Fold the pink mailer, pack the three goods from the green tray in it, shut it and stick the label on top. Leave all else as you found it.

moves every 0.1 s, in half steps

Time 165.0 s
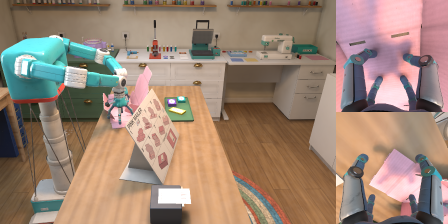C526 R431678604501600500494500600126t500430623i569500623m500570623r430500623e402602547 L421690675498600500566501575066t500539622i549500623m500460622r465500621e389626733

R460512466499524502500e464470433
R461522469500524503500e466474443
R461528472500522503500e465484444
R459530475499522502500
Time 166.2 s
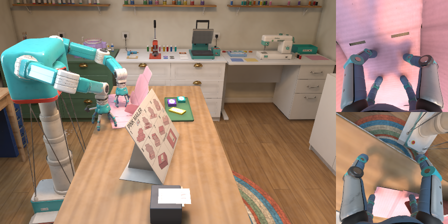C526 R409686598500600500523500597126t500430623i569500623m500570623r430500623e396603537 L421690675498600500566501575066t500539622i549500623m500460622r464500621e389626733

R521500509500498500500
R530494516500496500500
R536492519499490502500
R539492518499482502500
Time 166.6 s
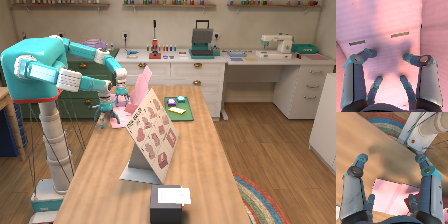C526 R414684601500600500518500598126t500430623i569500623m500569623r430500623e398603540 L421690675498600500566501575066t500539622i549500623m500460622r464500621e389626733

R539492518500478500500
R537494521500476500500
R535496523499476502500
R536496526499474502500
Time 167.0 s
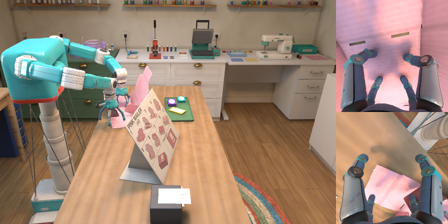C526 R420682606500600500500500600125t500430623i569500623m500569624r430500623e401603545 L421690675498600500566501575066t500539622i549500623m500460622r464500621e389626733

R535496527500474500500
R530498529500474500500
R527500534500474500500
R523502536500474500500
